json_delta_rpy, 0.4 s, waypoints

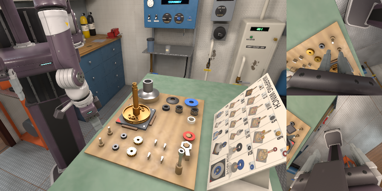R 344 -68 292, 0 0 -100, 0 -100 0, 94. L 405 178 124, -5 20 -98, -100 1 6, 24. Base. Camera 910 112 548, -74 41 -53, 50 87 -3

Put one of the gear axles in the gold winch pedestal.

{"right": {"position": {"x": 0.0, "y": 0.1, "z": -0.1}}, "left": {"position": {"x": 8.4, "y": -11.1, "z": -55.9}, "rotation": {"roll": 4.8, "pitch": -3.5, "yaw": 13.8}}, "base": {"forward": 0.1, "left": 0.0, "turn_left": 0.0}}
